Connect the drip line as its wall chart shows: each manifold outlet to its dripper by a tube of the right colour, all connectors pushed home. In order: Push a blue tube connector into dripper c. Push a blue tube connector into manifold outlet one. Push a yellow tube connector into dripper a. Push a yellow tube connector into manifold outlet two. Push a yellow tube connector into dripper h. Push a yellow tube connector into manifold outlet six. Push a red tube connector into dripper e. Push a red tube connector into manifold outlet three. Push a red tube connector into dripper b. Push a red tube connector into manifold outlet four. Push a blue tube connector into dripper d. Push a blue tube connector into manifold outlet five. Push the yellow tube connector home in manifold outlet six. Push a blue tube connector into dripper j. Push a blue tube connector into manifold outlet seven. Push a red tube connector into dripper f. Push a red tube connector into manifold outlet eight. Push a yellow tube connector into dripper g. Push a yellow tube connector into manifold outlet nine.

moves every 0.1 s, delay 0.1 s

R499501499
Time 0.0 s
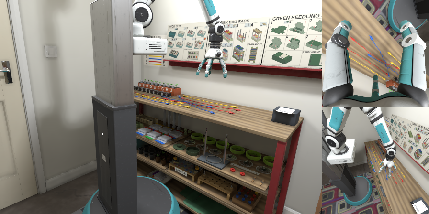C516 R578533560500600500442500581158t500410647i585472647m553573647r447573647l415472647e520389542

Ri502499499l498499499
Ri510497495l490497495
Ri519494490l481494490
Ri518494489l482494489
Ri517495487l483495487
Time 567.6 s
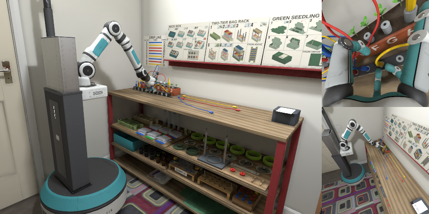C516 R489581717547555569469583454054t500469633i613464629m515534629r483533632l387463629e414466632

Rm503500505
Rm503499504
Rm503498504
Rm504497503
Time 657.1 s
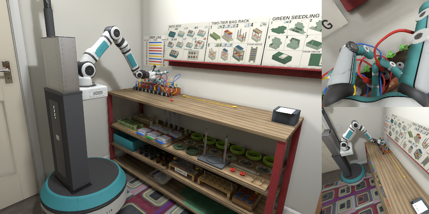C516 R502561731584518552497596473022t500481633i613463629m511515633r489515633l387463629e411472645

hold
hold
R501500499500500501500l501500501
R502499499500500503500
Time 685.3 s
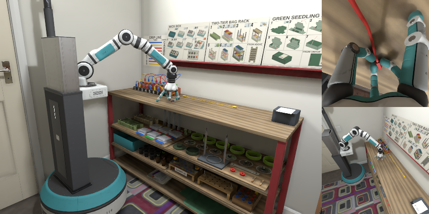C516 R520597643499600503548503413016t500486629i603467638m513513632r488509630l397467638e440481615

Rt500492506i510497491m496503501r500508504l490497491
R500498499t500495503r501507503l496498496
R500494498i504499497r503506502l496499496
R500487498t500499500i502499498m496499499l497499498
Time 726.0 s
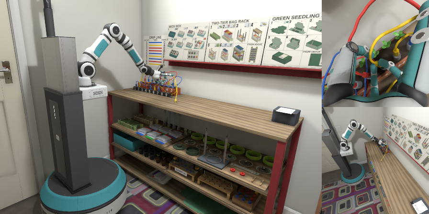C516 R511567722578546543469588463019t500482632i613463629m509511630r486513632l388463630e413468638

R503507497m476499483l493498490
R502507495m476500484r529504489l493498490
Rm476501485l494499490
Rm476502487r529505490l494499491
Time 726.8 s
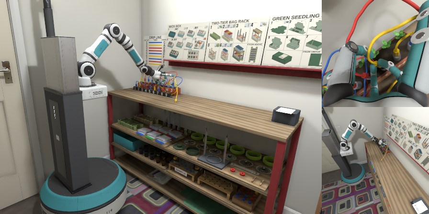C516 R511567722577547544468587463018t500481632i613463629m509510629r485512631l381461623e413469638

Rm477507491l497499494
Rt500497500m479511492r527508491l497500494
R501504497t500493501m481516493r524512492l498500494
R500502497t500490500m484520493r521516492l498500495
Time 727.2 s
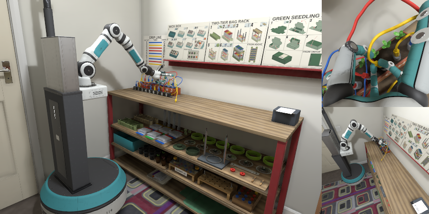C516 R511567722577546544469587463023t500478632i613463629m511514630r487514632l381462622e413468638

R500501497t500490500m486522494r519519492l500500498
R499502497t500494500m486519494r517517493l504501504
Rm485515494r515515494l505501505
R497505496m486508495r514515496l504500503
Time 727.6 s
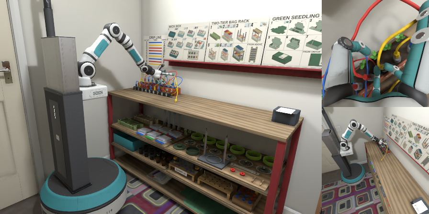C516 R512565722577546544469587462047t500469633i613463629m513534631r489524629l386464628e413468638

R497505495m487503495r511514498
R497505494m487500496r510513499
R497505494m488498496r509513500
R497505495m488496496r508513501
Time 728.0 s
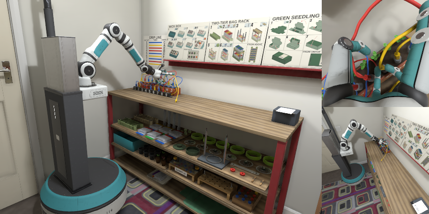C516 R512564722577546544470588462049t500469633i613463629m512536632r489526629l390464632e412468638

R497505495m489495496r508513501l497499496
Rm490493496r507513502l497498495
Rm490492495r506513502l496498495
Rm491491495r505513502l497499497
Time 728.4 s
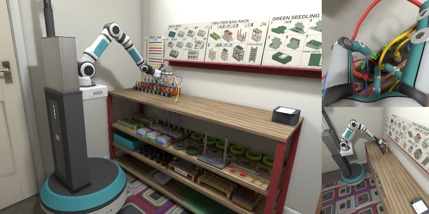C516 R512565722577546544469587462049t500469633i613463629m512534633r487527631l391464632e412468637

Rm492490494r505512501l498500498
Rr505511501
Rm494492495r506508499
Rm495492495r506506499l498499498
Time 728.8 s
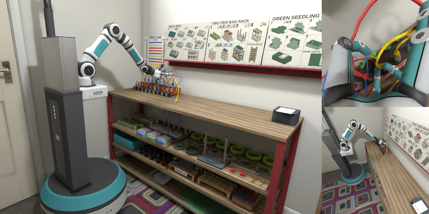C516 R512565722577546544469587463050t500469633i613463629m511529632r484532634l392465634e412468638

Rr506505498l498499498
Rm497494496r506503498
Rr505502498
Rm498495497r505501498
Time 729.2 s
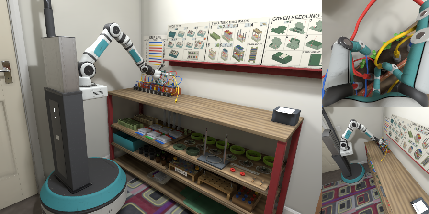C516 R512566722577546544469587463047t500469633i613463629m512526631r484532634l393465634e412468638

Rm499496498r505500498
Rm499498498r505500497
Rm500499499r506500497l497500497
Rm501500500r506500497l496499496
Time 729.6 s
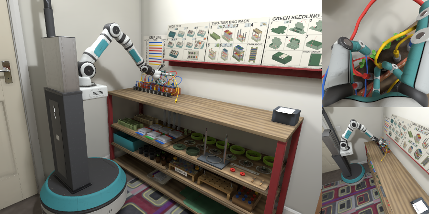C516 R511566722577547544469587462046t500469633i613463629m513523630r484531634l393465635e412468638

Rm502500500r506499497l494499495
Rm503500501l493499494
Rm503500501r503497497l492498492
Rm502501501r501496498l493498492
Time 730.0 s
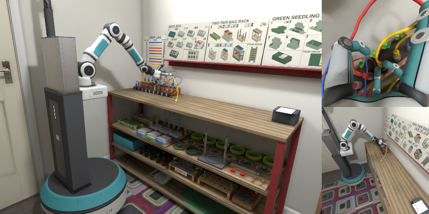C516 R511566721577547543468587462046t500469633i613463629m516523631r487530632l388464631e412468637

Rm502502501r499496499l496499496
Rl496498495
Rm501501501r497498501l498499498
Rr496499502
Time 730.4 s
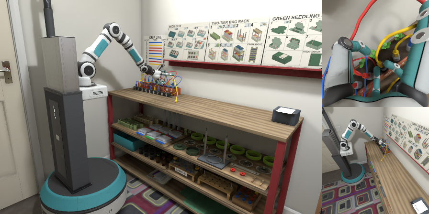C516 R511566721577547543468587462045t500469633i613463629m518525632r485526631l387463629e412468637

R501498498501501502500l499500499
R503496498503503505500r498500501l501500500
R504493498505505507500
R505492498505506510500r500499500
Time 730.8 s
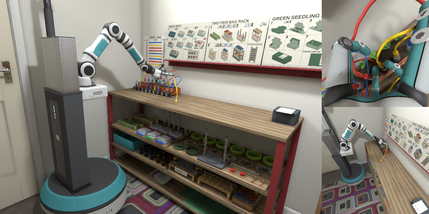C516 R512564721576549542463586466046t500469633i613463629m518525633r482525633l389464631e412467637

R504493499504504509500t500503500m498497500r502496500
R502496499503502505500t500507500m497496500r503496500
Rt500508500m497496500r503496500l496499496
Rt500506500m497496500r503496500
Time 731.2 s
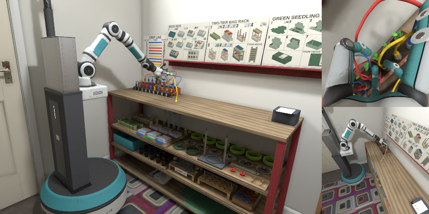C516 R513562721573555541453584473036t500475633i613463629m516522633r484521633l391464633e412466635

Rt500501500m499498500r501499500
Rt500503498i499501502m498497498r502497498l497499497
R499503497t500501500i500501500m499499500r501498500l496499496
R499505497t500504500m497496500r503496500
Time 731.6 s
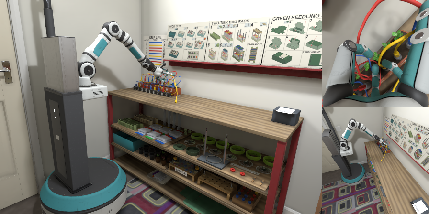C516 R513562721573555541453584473029t500478632i612464630m514519632r487518632l391465633e412466635

R499507497i501500499m496494501
R499508497t500504500m497496500r503496500
R499508497t500504500m497496500r503496500
R498509497t500504500m497497500r503496500
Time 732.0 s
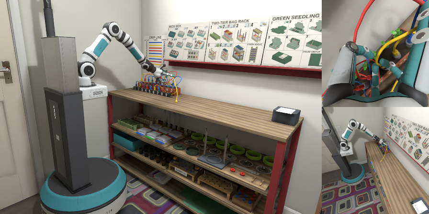C516 R513564721573554541453584473019t500483632i613464628m511514632r489514632l391465633e412467636

R498509497t500504498i498500502m497497498r503497498l497499497
R499510498t500508494i495501504m493494495r506495495l500500499
R499511498t500509493i494502505m492494494r507495494l503501503
R499511498t500505497i494502505m494498497r506498498l505501504
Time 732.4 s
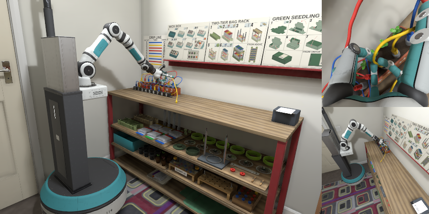C516 R512567721573554541453584473004t500491627i609464632m509505629r491505628l394466635e413468637

R499511498t500495506i504499497m501506505r499506506l496499497
R499513498t500493507i506498495m501508506r499508507
R499513498t500493506i506498495m501510507r498510508l495498495
R499513498t500498501m499512507r499512508l495498495
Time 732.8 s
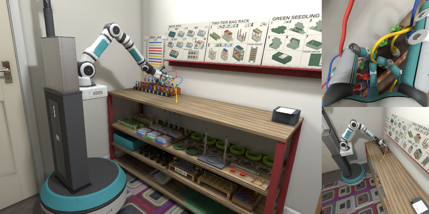C516 R512568721573554541453584473009t500485634i614463628m511503628r490503628l392465633e413468638

R500513498t500501499i499500500m499514508r500514509
Ri499501501m498515508r500515509
Rm498515508r501516509
Rm498516508r501516509
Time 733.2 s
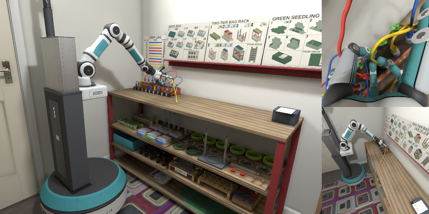C516 R512568721573554541453584473010t500485633i614463628m511505629r489505630l388463630e413468638

Ri499500501m498518508r501518509
R500510498t500496499m500522508r499522508
R500508498t500491499m502526508r497526508
R500507498500500501500t500489499m505530506r495530506
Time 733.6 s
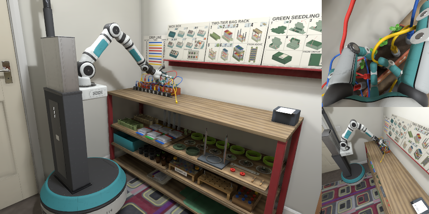C516 R511569720573555541453584473025t500481632i613463629m513516634r487519636l388463629e413468638

R502499499t500490500m505528501r495524500
R500494497r496518499
R499496497m501512498r497510498
R500496497m501503499r499495499
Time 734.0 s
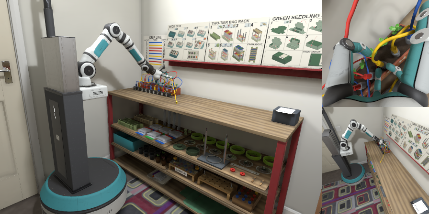C516 R512567721573555541453584473063t500472632i613463629m516542635r482542635l388463629e413468637

R499496497m500497499r502485498
R498497496m500493499r502484498
R496497496m500491499r501489498
R493497493m501490499
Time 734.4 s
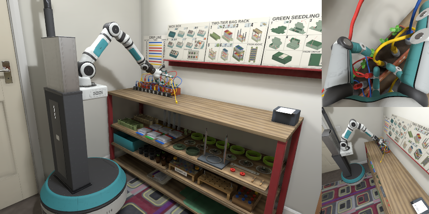C516 R511565720573554541453584473050t500471632i613463629m517536633r483526633l388463629e412466636

R489496490m501489499
R484493485m500491499
R480491480
R476489473
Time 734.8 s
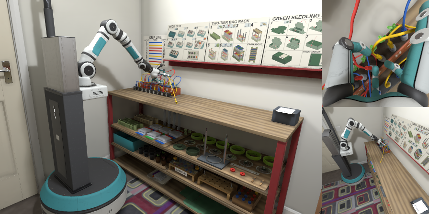C516 R504562715573554541453584473043t500471632i613463629m518524632r483524633l388463629e406461631

R473488468
R472486465501501501500
R473486465502502501500
R477487467506506503500
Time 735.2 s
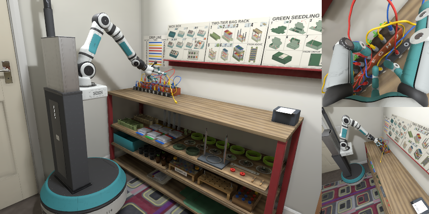C516 R491555702573554541452584475042t500471632i612463629m517524632r483524633l388463629e395453619

R482489471511511507500
R487491475516516510500
R492492477519520512500t500497500r500499500
R495494477521523513500t500500501m499499500r501499500
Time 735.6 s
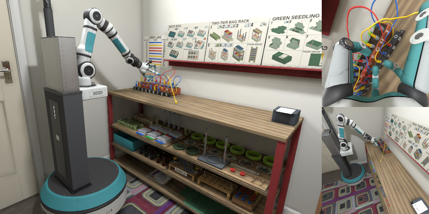C516 R484550691575555537439579506043t500471632i612463629m517524632r483524633l388463629e386449610

R496495475522524513500t500499500r501498499
R496496473522524512500t500498500m500500501r500499500
R497496471521524511500t500501500m500499500
R499497471521524510500t500503500
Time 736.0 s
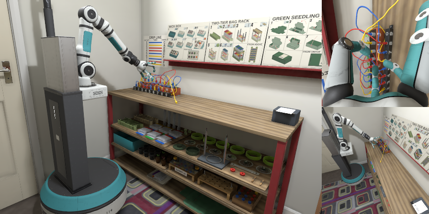C516 R482548680577557528438558553042t500469633i612463629m517523633r483523632l388463629e380447604

R500498471521524510500t500503500
R502499471520525510500
R503500472520526509500
R504500472520526508500
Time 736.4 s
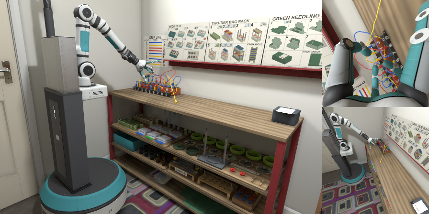C516 R482547668578561518459527587040t500472632i612463629m517522632r483523633l388463629e376447600

R506501472519527507500r501500500
R508501473519527507500
R510502474519527507500
R512502475518528506500
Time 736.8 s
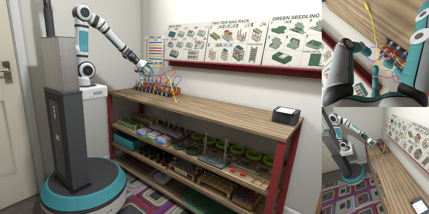C516 R485547656576565505497496600040t500472633i612463629m517522632r484523633l388463629e375447598

R514504476518528506500
R515505477517529505500
R517505479517529505500
R519505481516529504500
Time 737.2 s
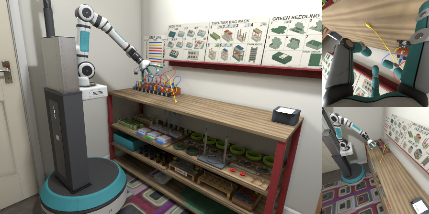C516 R491549646570571491540471587040t500472633i612463629m517522632r484523633l388463629e380447601

R520506481516529504500
R521507482516530504500
R522507484516530504500
R523507485515530503500
